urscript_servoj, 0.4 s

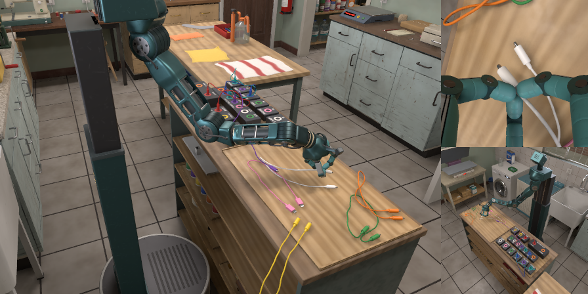R joints 45 32 72 43 -53 130, 580 -361 956, 43 -10 -90, -90 7 -44, 3, tips 0 -8 133, 11 6 136, -7 4 136. Torso joints 734. Base. Camera -170 -1155 1717, 34 77 -54, 92 -39 1
servoj([0.7785, 0.5670, 1.2644, 0.7572, -0.9295, 2.2649])
rq_move(251)
set_thumb([0.000, -0.008, 0.133])
set_index([0.011, 0.006, 0.136])
set_middle([-0.007, 0.004, 0.136])
set_torso([0.734])
set_base([0.000, 0.000, 0.0000])

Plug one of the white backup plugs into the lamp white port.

servoj([0.6000, 0.5722, 1.4208, 0.6077, -1.2674, 2.1398])
rq_move(255)
set_thumb([0.000, -0.002, 0.130])
set_index([-0.003, -0.002, 0.126])
set_middle([0.006, -0.004, 0.124])
set_base([0.000, 0.000, 0.0002])
